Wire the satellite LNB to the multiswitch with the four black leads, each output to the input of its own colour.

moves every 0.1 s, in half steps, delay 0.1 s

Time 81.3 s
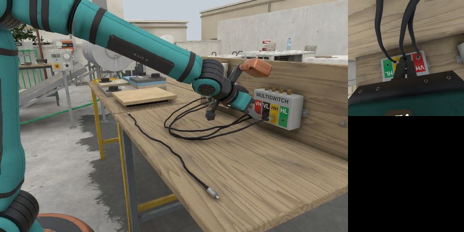C517 R565561435571562533458500591006

R508498502
R509496504
R509496504
R509496504
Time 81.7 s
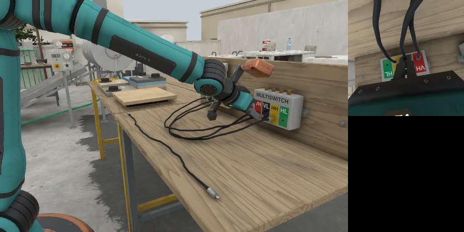C517 R567561436571562533458500591006

R509498504
R509498504
R512498505
R513498507
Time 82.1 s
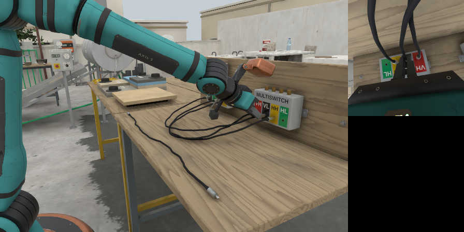C517 R568561436571562533458500591007

R515498506
R515498508
R515498508
hold
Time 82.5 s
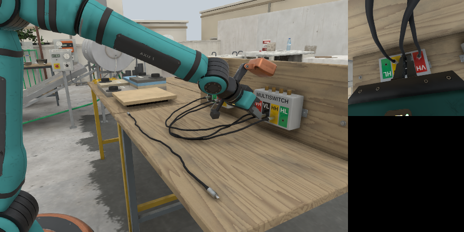C517 R569561437571563533458500591006

hold
hold
R501498502
R497498499
R495498498
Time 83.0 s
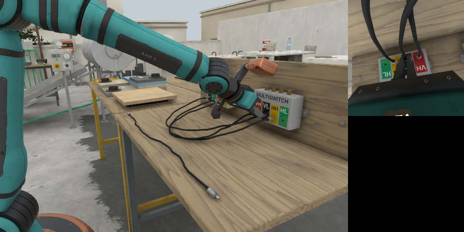C517 R569561437571562533458500591006

R493496499
hold
hold
R496496500500498500516
